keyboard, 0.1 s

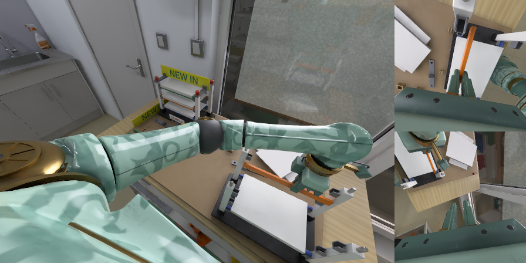R 457 207 105, 24 91 35, 49 -42 76, 16. L 303 437 196, 0 100 0, -51 0 -86, 7. Base. Head 34 45. Camera 640, 0 71 71, 100 0 0

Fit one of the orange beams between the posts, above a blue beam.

L> d1 f3 x7
